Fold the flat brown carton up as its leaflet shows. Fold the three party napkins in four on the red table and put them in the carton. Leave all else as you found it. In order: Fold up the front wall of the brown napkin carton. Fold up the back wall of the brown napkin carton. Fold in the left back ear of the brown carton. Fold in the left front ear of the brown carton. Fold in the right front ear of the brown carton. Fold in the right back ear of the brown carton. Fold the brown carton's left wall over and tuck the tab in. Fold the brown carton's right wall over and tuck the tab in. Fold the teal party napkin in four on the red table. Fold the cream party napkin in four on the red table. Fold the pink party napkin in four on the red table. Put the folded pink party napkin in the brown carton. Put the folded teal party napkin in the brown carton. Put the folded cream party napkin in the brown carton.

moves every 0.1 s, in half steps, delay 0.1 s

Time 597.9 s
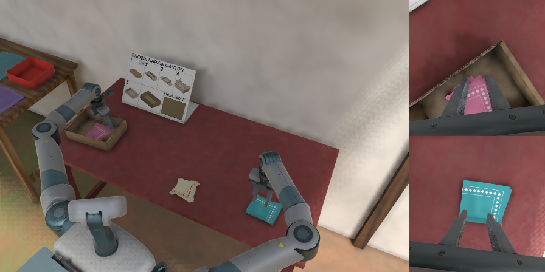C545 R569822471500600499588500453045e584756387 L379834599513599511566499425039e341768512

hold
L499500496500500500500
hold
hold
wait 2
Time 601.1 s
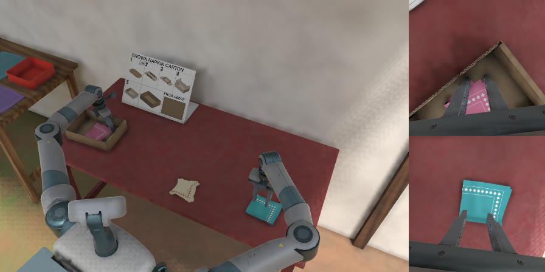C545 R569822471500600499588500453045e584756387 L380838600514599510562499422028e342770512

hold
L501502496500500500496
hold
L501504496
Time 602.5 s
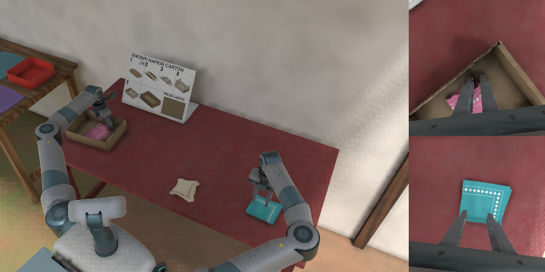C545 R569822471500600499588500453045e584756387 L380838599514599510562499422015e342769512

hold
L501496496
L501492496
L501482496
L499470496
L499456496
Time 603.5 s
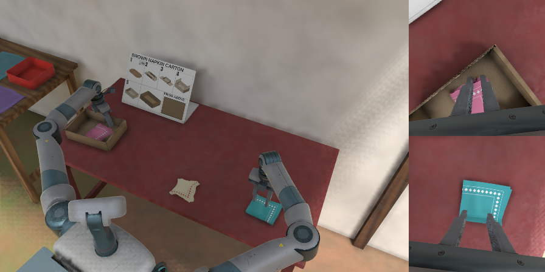C545 R569822471500600499588500453045e584756387 L380829599514599510563499422018e341766512

L494452481499492504504
L494452481499490504500
L494454481499492504500
L496468486
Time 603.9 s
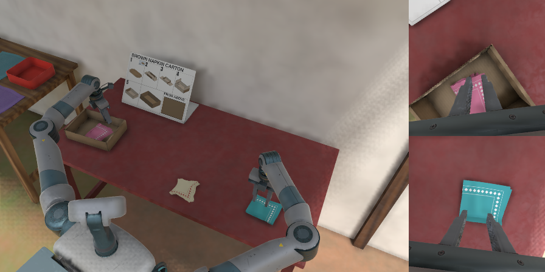C545 R569822471500600499588500453045e584756387 L379820596511599510567500425022e339763510

L499482491
hold
hold
hold
L511486480497500503503
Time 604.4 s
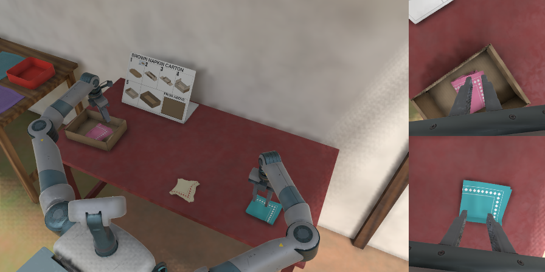C545 R569822471500600499588500453045e584756387 L379818595511599510567500426022e339762510

L522472465496500507505e508478501
L537454445492502510500e512470502
L546444431490502511503e516464503
L551446422487502513500
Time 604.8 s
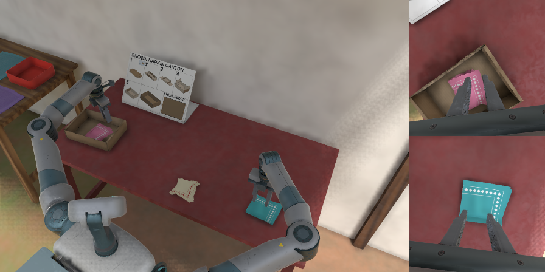C545 R569822471500600499588500453045e584756387 L382813590507599507567500426030e339758510

L553456416487502513500
L554472415493504508500
L556486415499506504503
L556496415502508501500
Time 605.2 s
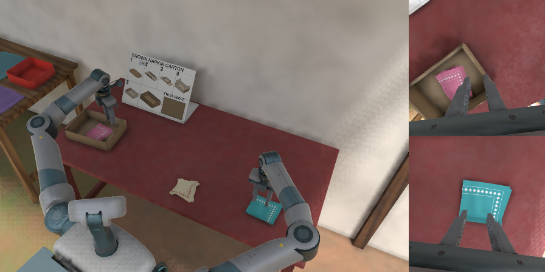C545 R569822471500600499588500453045e584756387 L391806577501600502566501425033e338756509

L556500415503510499500e482498490
L558500414505510497500e484494491
L556500413505510497503
L557500411505508497500
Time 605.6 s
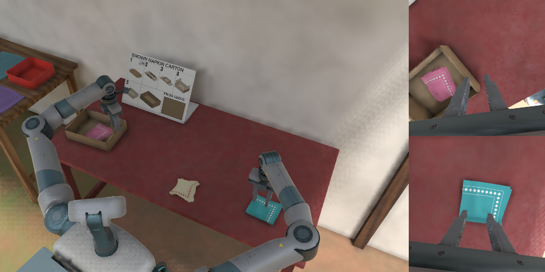C545 R569822471500600499588500453045e584756387 L400806564501600505562503422036e334755507

L557502411505508497500
L557502409505508497500
L557502409505510497503
L555502409503510497500
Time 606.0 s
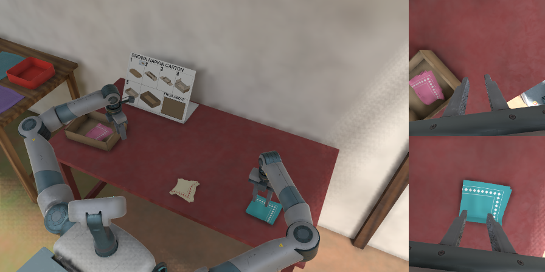C545 R569822471500600499588500453045e584756387 L409806550502600509558506419039e333756506

L556502407503510497500e511486504
L556502407503510497500
R501502498 L555502404505510497503
R502508501 L555502404505510497500
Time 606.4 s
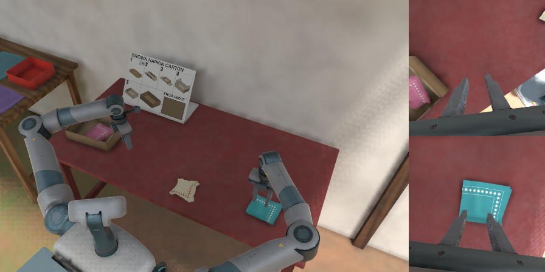C545 R569822471500600499588500453045e584756387 L418806535504599511554507416042e335754507

R505514504 L555504404505508497500
R506522508 L555504404505508497500
R507526511 L555504403505508497503
R507530511502500501500 L554504400505510497500e556470516
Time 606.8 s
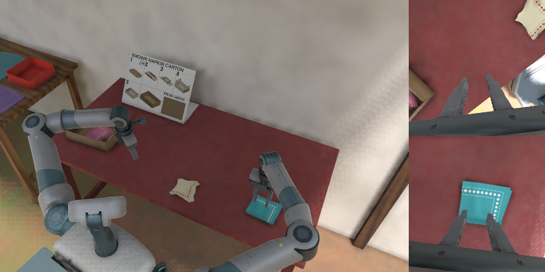C545 R570824472500600499588500453045e583758389 L427806520506599515550510414045e340751509

R507530511 L553504397504510499500
R506532508 L553504397504510499500
R506532508 L554506396505510497503
R504534506 L554506396505510497500
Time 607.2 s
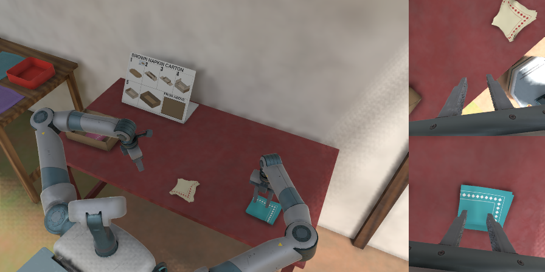C545 R571829474499600500588501453045e583760390 L436807504507598518545513412048e351746512

R503534503 L552506395505508497500
R501534503 L552506393505508497500e606456512
R500532500 L552508395505508497500e609454509
R500528500 L543508409503508499500e601458502
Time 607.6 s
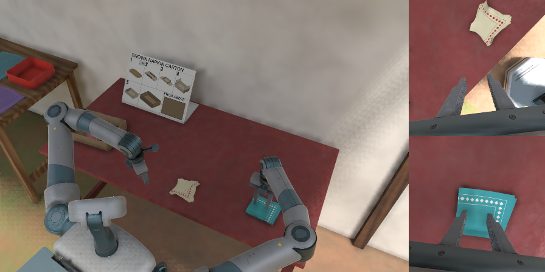C545 R571834475499600500588501453045e583763391 L445808487510597521541516410048e367739514

R501522498 L532506430503506499503
R498514499 L518504458
L508502477
R498502499
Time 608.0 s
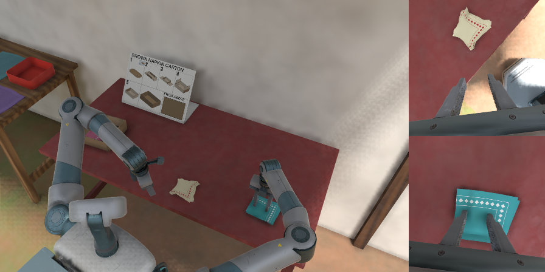C545 R572838475499600500588501453045e583765391 L450808476511597523539517409051e378735514

hold
L498502499
hold
hold
hold
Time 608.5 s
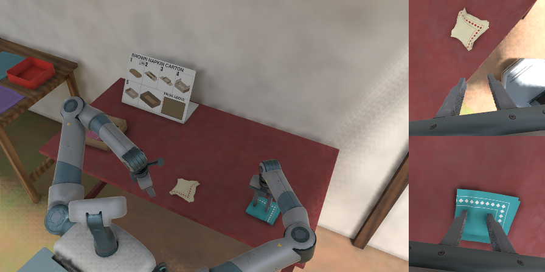C545 R572838475499600500588501453045e583765391 L450808476511597522539517409051e378735514

hold
hold
R499500497
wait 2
R499504497
R499508497
R499512497 L498502499
R499512497
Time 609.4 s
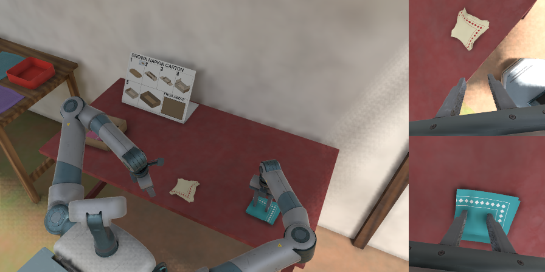C545 R572838475499600500588501453045e584765391 L450808476511597522538517409051e378735514

R498512499
L499502497
R499508497
hold
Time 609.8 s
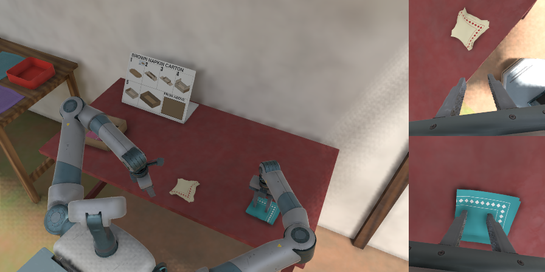C545 R572839475500600500588500453045e584765391 L450808476511597522538517409051e378735514

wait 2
R498506499500502500500
R496506501500510500500
R493506502500518500500
R489506503500526500500
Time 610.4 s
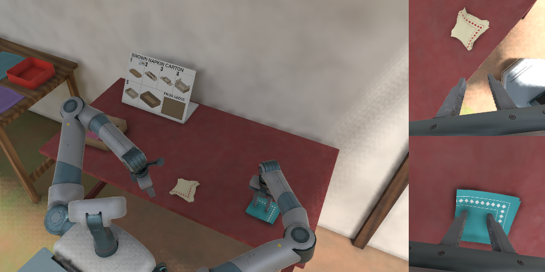C545 R571839475500600500586500450045e583765391 L450809476511597522538517409051e378735514

R486506504500530500500
R482506504500534500500
R482506504500534500500
R480506504500536500500
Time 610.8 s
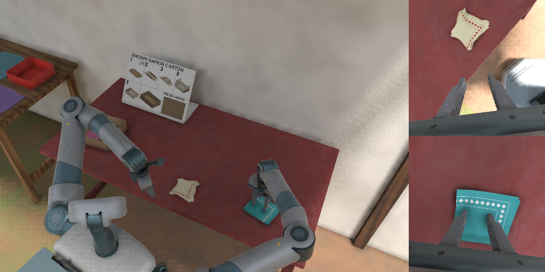C545 R569839476500600500576500435045e583765392 L450808476511597522538517409051e378735514

R478506503500536500500
R475506504500536500500
R473506504500534500500
R473506506500534500500
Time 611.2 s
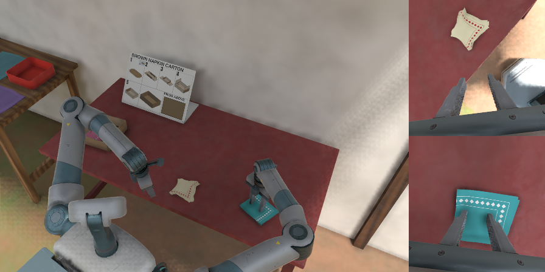C545 R566839477501600500562500422045e582765394 L450808476511597522538517409051e378735514

R473506506499534502500
R473506506499536502500
R472506503500536500500
R470506503500536500500
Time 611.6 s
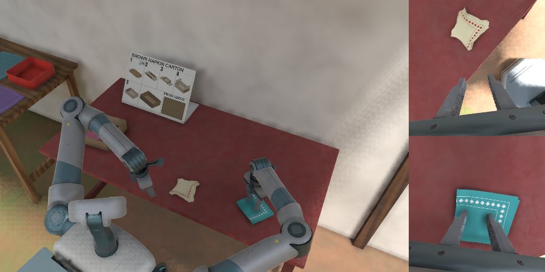C545 R562839478500600500546500411045e581765395 L450808476511597522538517409051e378735514

R469506504500534500500
R467506504500534500500
R466506506500534500500
R467506504500536500500
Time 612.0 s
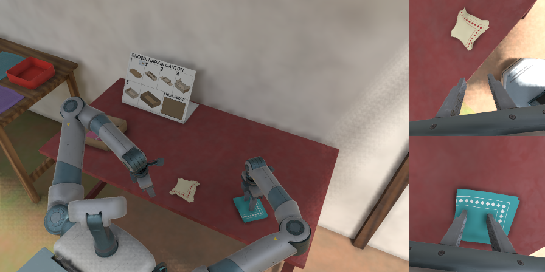C545 R557839479501600500528500404045e580764398 L450808476511597522538517409051e378735514

R465506503499536502500
R463506503499536502500
R459506503499534502500
R457506503500534500500
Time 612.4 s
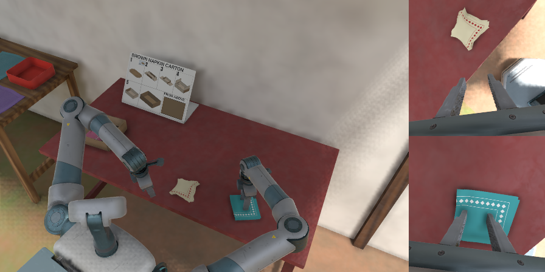C545 R552839480500600500508500400045e579764400 L450808476511597522538517409051e378735514

R455506502500534500500
R453506501500536500500
R449506500500536500500
R446506499500536500500
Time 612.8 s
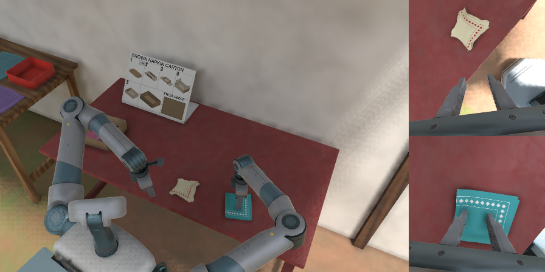C545 R545839481501600500489500401045e577763403 L450808476511597522538517409051e378735514

R444506496499534502500
R442506496501534503500
R437506494501532503500
R429506491500530500500
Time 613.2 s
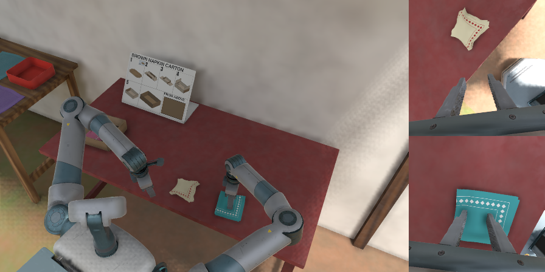C545 R536839481500600500470500405045e575763405 L450808476511597522538517409051e378735514

R420506486500524500500
R413506477500520500500
R413506465499514502500
R420506450499510502500
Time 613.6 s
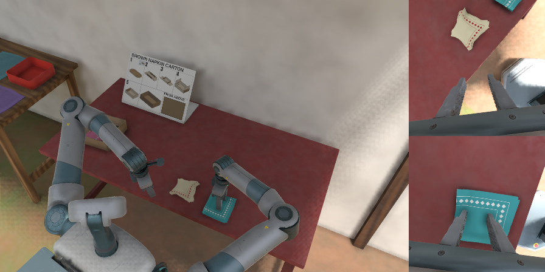C545 R523839478501600500459501409045e573762410 L450809476511597522539517409051e378735514

R435506443
R451506446
R466506457
hold
